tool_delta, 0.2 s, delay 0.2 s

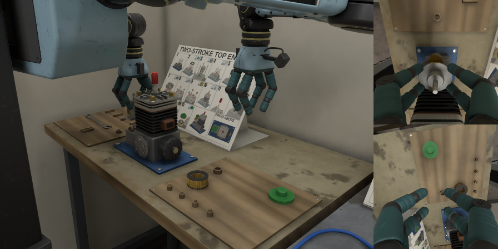R 144 217 723, -1 100 0, -84 0 -54, 26, tips 19 -20 130, 19 21 131, -19 21 131, -19 -21 131. L -156 279 961, -1 100 0, 76 0 65, 37, tips 19 26 130, 19 -27 131, -19 -27 131, -19 26 131. Base. Camera 412, 0 34 94, 100 0 0

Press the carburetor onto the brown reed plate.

R500500500500500500499t500500500i500500500m500500500r500501500 L488503499500499500485t499480494i500532487m500532487r500469487 B500500500
